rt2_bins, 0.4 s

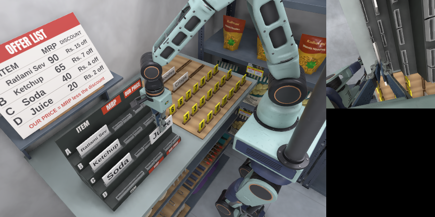R 355 262 163, 0 0 -100, 100 2 0, 4. Base. Camera -94 656 847, 52 -48 -70, -75 -66 -10

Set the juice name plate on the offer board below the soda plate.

0 119 205 115 128 128 128 255 128 128 128
